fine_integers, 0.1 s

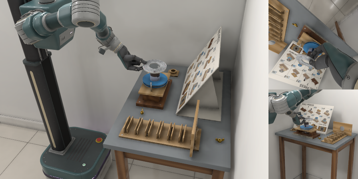R 507 5 944, 100 0 -6, -6 3 -100, 2, tips 15 37 124, 24 54 125, 7 53 126, -10 43 56, -22 42 51. Base. Camera 842 -1023 1540, -29 77 -56, 95 32 -5
50678,527,94389,-12250,12700,-11602,178,1522,3666,12410,2412,5377,12506,675,5311,12569,-1006,4329,5567,-2186,4159,5065,0,0,0

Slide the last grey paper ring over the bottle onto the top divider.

50791,1311,93428,-12748,12318,-11564,0,1711,5668,11610,2187,4516,12161,529,4127,11956,-1039,4272,5567,-2109,4079,5149,2,-10,0
